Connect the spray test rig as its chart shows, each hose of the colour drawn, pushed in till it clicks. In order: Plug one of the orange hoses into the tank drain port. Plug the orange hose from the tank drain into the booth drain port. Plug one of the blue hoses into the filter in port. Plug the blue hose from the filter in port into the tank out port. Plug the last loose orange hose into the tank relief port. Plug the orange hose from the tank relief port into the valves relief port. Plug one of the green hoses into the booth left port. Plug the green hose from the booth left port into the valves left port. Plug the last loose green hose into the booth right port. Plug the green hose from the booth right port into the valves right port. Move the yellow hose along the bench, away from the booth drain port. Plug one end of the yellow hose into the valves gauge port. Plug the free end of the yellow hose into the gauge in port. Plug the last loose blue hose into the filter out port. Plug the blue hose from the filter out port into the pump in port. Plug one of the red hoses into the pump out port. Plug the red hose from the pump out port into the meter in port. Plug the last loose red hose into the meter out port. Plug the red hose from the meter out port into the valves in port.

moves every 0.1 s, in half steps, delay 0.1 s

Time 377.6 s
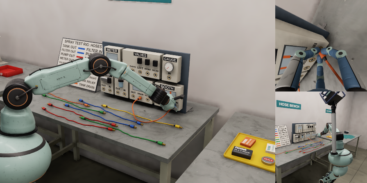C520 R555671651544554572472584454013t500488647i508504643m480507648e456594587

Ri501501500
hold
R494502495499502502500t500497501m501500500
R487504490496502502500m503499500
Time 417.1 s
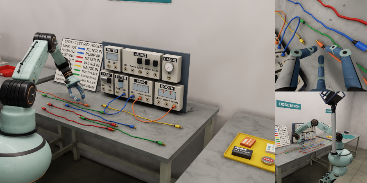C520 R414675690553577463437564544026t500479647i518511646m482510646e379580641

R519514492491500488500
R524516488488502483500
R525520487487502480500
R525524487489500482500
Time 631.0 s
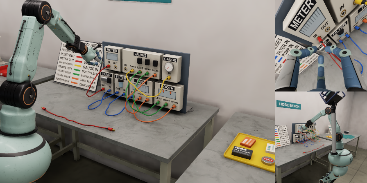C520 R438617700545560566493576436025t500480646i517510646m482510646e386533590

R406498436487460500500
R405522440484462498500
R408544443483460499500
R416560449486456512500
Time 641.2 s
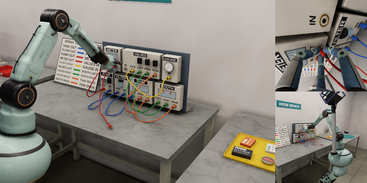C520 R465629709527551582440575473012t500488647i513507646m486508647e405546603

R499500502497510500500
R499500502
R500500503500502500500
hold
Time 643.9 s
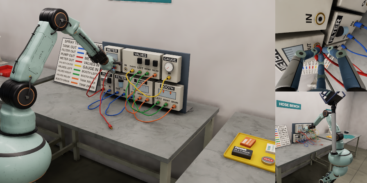C520 R463630706526552582441575471008t500489647i510506647m488507647e405544602

Rt500509496i491495494m512493494
Rt500508496
R500498503
R501496506
R506494509i490495495m511494494
R510494513t500507497i489494494m512493493
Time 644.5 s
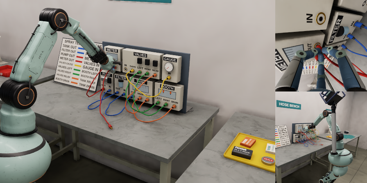C520 R463629706526552582441575471005t500491645i510505646m490507647e405544602

R514498518t500507496i487493492m514491491
R513500522
R513498522t500502499i490493494m510491494
R509496517t500503499i491494496m509493495
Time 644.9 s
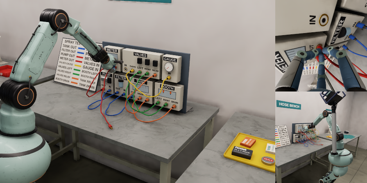C520 R464629708525552581441575470005t500494644i510507646m490508646e405546603

Rt500501500i494495497m507494496
R509502514m507493496
R506506509
R497506498
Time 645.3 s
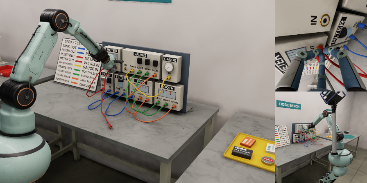C520 R464629708525552581441575470006t500494644i510508646m490509647e406545603

R495504494
R496502495i494497498m507496497
hold
hold
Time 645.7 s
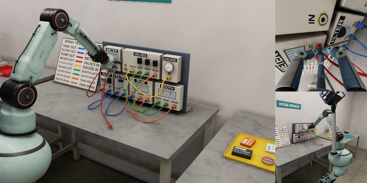C520 R463629707526552582441575471005t500491646i510505646m490505646e405545602

Rt500504498i493497496m508496496
Rt500503498m507496496
Rt500498499i499501498m502500498
Rt500491501i505505501m495504500
R498500499t500489501i508507501m492506500
R498496496i508507502m492506501
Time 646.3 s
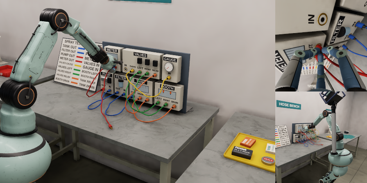C520 R463629707526552582441575471015t500484646i513507646m487507646e405545602

R494484491i505503501m495504501
R486472479499504502500
R473462462497514508500
R466460449493526512500
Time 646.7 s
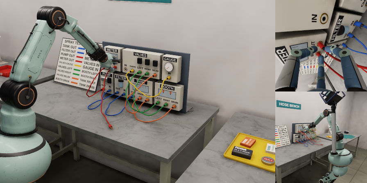C520 R460624702528553580438573473025t500480646i518510647m482511647e400540597

R464470435488538519500
R468492426483548522500
R481516420479558521500m500499500
R495538418479560521500
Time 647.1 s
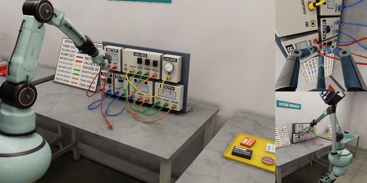C520 R454622686544566561421561491025t500480646i518510647m482511647e390532587

R505550418486558522500
R506556416489558522500
R507556415485560516500
R506554416479562514500
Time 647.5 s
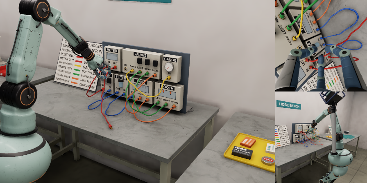C520 R456633667553578533415549521025t500480646i518510647m482510647e389532587

R506554419478564513500
R506556419475566513500
R508554420474566511500
R509556419471568508500
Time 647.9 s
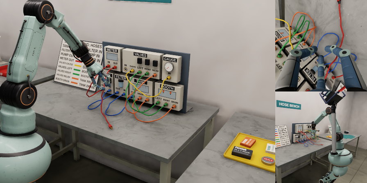C520 R457645648552585494429547552025t500480646i518510647m482510647e393536594

R509556422470570507500
R510556430471568505500
R512554441473562502500
R512548454476552502500
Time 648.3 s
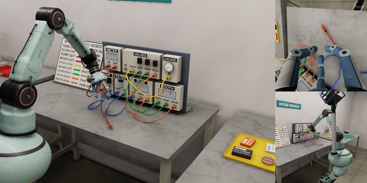C520 R459656632535582454457557570025t500480646i518510647m482510647e403547607

R509536472483536502500
R506524485490522500500
R503510492496510499500
R501502498
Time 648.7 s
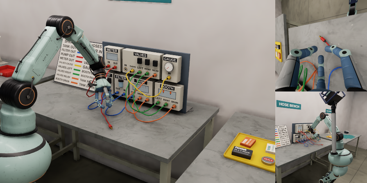C520 R460661627524578442470563572025t500480646i518510647m482510647e409554612

hold
hold
R503510492496500499500
R506522485492500497500
R511532476491502496500
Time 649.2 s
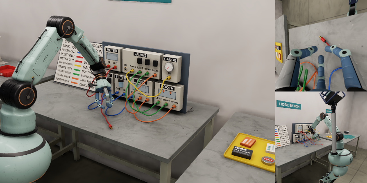C520 R460663626525576440471565571025t500480646i518510647m482510647e410556613

R511538468488502496500
R513542467486502495500
R513544467485504494500
R513544467485504494500
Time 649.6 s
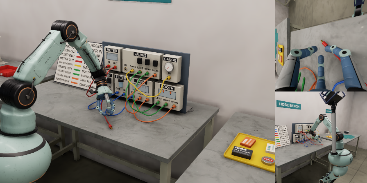C520 R463671620526570433475572565025t500480646i518510647m482510647e415563618

R513542470488502493500
R511540476491500496500
R506538485494500498500
R500530493
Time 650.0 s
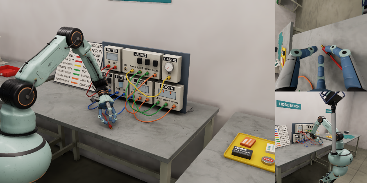C520 R466680613527562427478578559025t500480646i518510647m482510647e419571621

R500522497498500499500
R500512500
Rm500502500
Ri500503500
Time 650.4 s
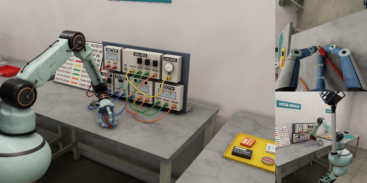C520 R466684613528561426479579558023t500480646i518507646m482507646e419573622

Ri500504501m500504501
Rt500509500i490497500m510497500
Ri484495495m515495495
Rt500507500i486495495
Ri489499495m511498495
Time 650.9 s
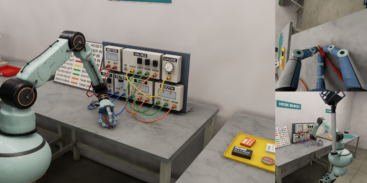C520 R466684613528561426479579558012t500487647i513505647m486505646e420574622

Rt500502500m511499496
Rt500503500
Rt500504499
hold
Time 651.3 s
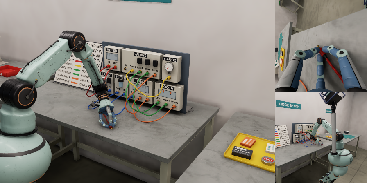C520 R466684613528561426479579558011t500488647i513505646m486505646e419574622

hold
hold
R500498500
R500494500
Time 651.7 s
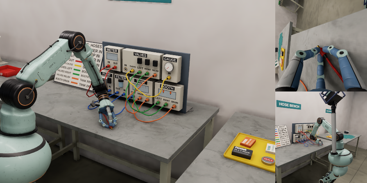C520 R466684613528561426479579558011t500488647i513506646m486505646e419573622

R500488500
R502478501t500499499
R502466507
R502458514t500498499
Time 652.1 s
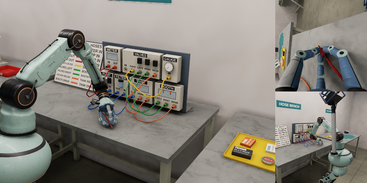C520 R466679614528562426479579558012t500488646i513506646m486506647e418570621

R502466517
R504478515t500501500
R501488508
hold
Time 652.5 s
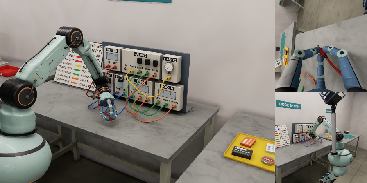C520 R466674616528562426479579558012t500488646i513506646m486506647e417568620

hold
hold
hold
R499490504503492502500
R500474510508482503500
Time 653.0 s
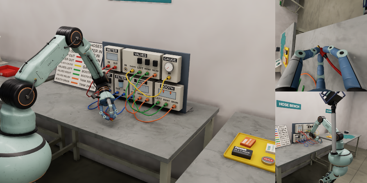C520 R466673617529562427477578558012t500488646i513506646m486506647e416567619

R497448518515466506500
R495428526521452509500
R494418531525444507500
R495414536525440504500
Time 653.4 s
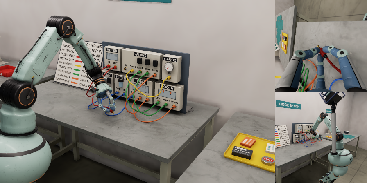C520 R466659623546573450454568557012t500488646i513506646m486506647e405548608

R496416542524440501500
R498420549524440501500
R500428556522440497500
R503436562519440495500
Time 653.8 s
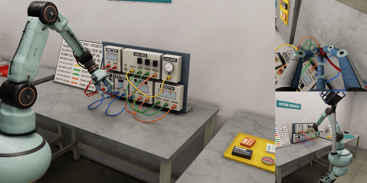C520 R466642634561578488432560541012t500488646i513506646m487506647e393534590

R504444571516440495500
R506450578515440494500
R507458583513442492500
R509464584510444490500
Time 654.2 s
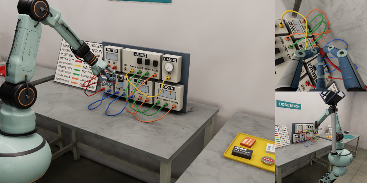C520 R467631652562574524422561514012t500488646i513506646m487506647e388531582

R509466587508444489500
R509468587506444489500
R509468590501448483500
R512472587499452479500
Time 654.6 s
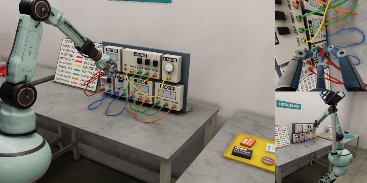C520 R468624671554568550429569484012t500488646i514506646m487506647e391532584

R518490576504450485500
R526508562510450493500
R529520547509460494500
R528524539504472491500
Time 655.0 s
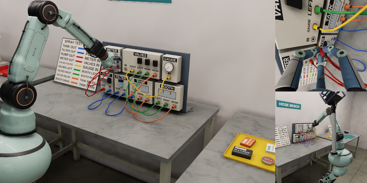C520 R472624686539562569444575464012t500488646i514506646m487506647e399537591

R523526530502480491500
R519520522500486493500
R510510510501492496500
hold
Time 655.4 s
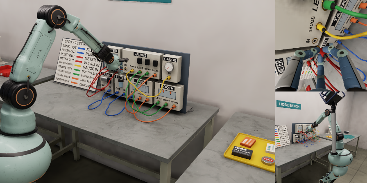C520 R475628691534559573453578458012t500488646i514506646m487506647e405541595

hold
R509502512499504502500
R517502521498504503500
R519502525
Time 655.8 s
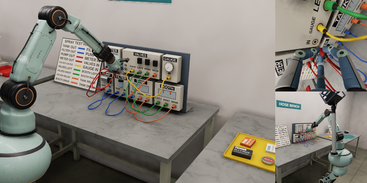C520 R477628693534560572452577459012t500488646i514506646m487506647e406542597

R515504519
R508506519500502500500
R504506518
R504500515499504502500
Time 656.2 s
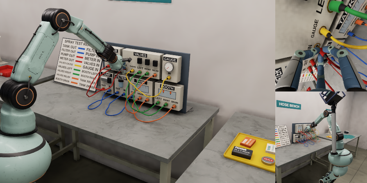C520 R479630697535561572451577459012t500488646i514506646m487506647e408545600

R506492512499506502500
R503494512504508498500t500500501
R498498509509508494500
R498502506512510491500i489497495
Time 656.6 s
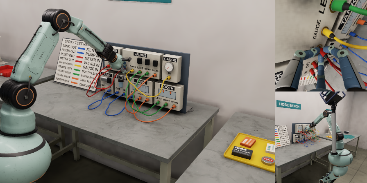C520 R480629698539558571450578463012t500488647i514507647m488507647e407545601

R502506504512504491500i488496495
R506504502512492491500m509496496
R509500502506484495500t500500499m509497496
R509498504496484502500
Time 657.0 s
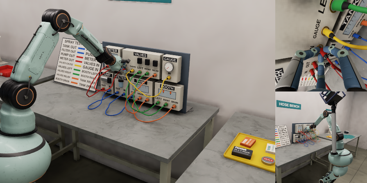C520 R480629698539551576455583467012t500488647i514507647m487506646e409546601

R506498505494494505500
R502498504496506502500
R499500504500508500500
hold
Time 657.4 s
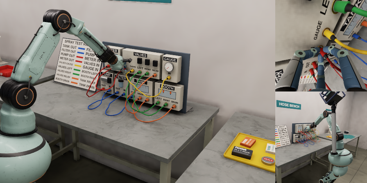C520 R481629699538555575453581465012t500488646i514506647m487506646e409546601

R500500503500502500500
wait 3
Ri494498498m505499498
Ri499500500m501500500
Rt500498500i502501500m498501500
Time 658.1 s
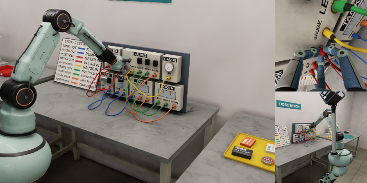C520 R481629699539555574453581465012t500488646i514506647m487506647e408546601

hold
Rt500498500
hold
R498500496500498500500
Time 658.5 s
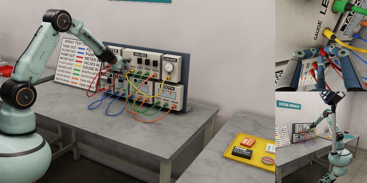C520 R481629699539555574453581465016t500486646i517507647m485507647e408546601

R494502491497496500500
R494504485497494500500
R492504481500494500500
R494502485500496500500i499500500
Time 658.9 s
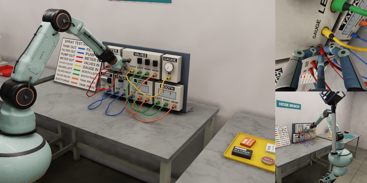C520 R479630697536556575454580462017t500486646i517507647m485507647e408545599

Rt500499500i498500500m501500500
R498502499
Rt500498500
hold
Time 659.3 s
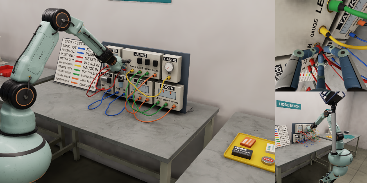C520 R479630695535556575454580462016t500485646i515507647m486507647e408544599

Rt500504500i495498500m505498500
hold
Ri495498500
Rt500499500i495498500m501500500
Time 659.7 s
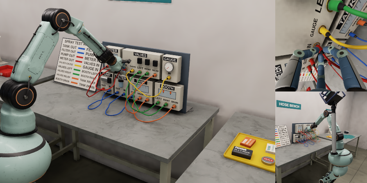C520 R479630695535556575454580462010t500487647i512506647m489506647e408544599

Rt500504498i494497497m505497497
Rt500508496i490495494m510494494
Rm511494494
Ri491495494
R500498503
R502494507
R506492509
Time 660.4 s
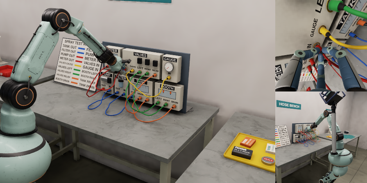C520 R479630696535556575454580462007t500489646i510505646m490506646e408544599

R512496514t500506497i489494494m511493494
R514498518t500507497i487492493m512492493
R515498524t500506497i486491492m512490492
R513498522t500507497m513490492
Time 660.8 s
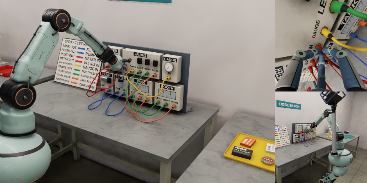C520 R480629697535556575454580462006t500492645i511507646m491508646e409545600

R511496516t500506497
R511496516t500502499i490492495m509492495
R509502514t500499500i493493496m506493496
R506504509
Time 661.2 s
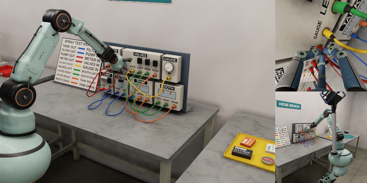C520 R480629698535556575454580461007t500493644i510509647m490510647e409545600

R498504499i493493496
R496502492
Rt500502499i493496497m507495497
Rt500504498i492497496m508496496
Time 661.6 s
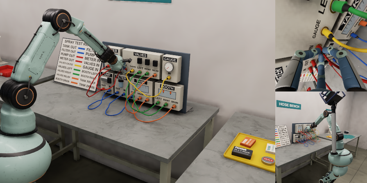C520 R480629697535556575454580462007t500490645i511505646m489506646e408545599

Rt500506498i491497496m509496496
Rt500507497i490496495m510496495
Rt500503499i495498498m505498498
Rt500499500i501500500m500499500
Rt500497500i502501500m498501500
Rt500495500i504502500m496502500
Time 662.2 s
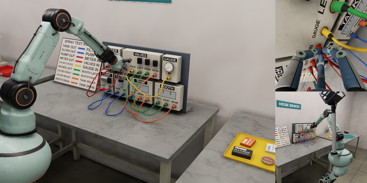C520 R480629697535556575454580462009t500489646i512506647m488506647e408545599

Rt500488500i510506500m491506499
Rt500477501i519511500m481512499
Rt500478501i518511500m482511500
hold
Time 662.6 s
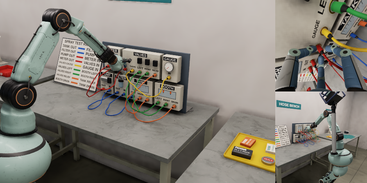C520 R480629696535556575454580462045t500469646i526514647m474515646e408545599

Ri507505500
Rt500496500i505503500
R500500500t500496501i504503500
Rt500495501i503502500
hold
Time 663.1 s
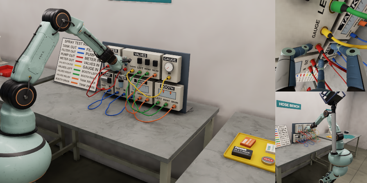C520 R479629696535556575454580462059t500464646i534520647m468519647e408544599

Rt500495501
R498494499i501500500
R494482491t500495501
R484470475t500495501i500499500
R471458455499498502500t500499500
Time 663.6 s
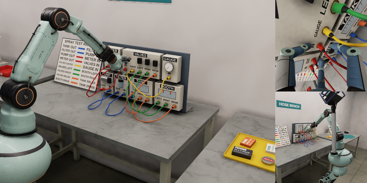C520 R478625694536556575454580462062t500460647i534520647m468519647e406542596

R457456435498498503500t500502500i499499500
R446460416498498506500t500503500i498499500
R440458407
R442450408499500504500
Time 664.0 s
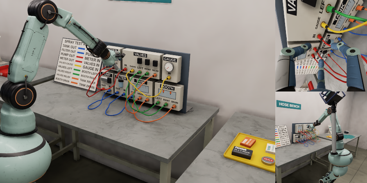C520 R467616677533557575453579461060t500462647i533519647m468519647e393532582

R444436412499500502500
R446422419502498497500
R446426422
R448440420500500497500
